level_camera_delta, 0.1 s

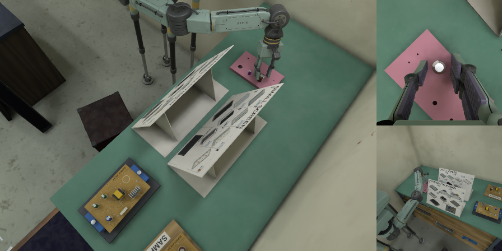R 352 861 616, 3 94 -35, -100 0 -9, 40. Base. Camera 925, 3 92 39, 100 -3 0

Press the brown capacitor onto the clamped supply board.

R500511500501500500500 B500500500
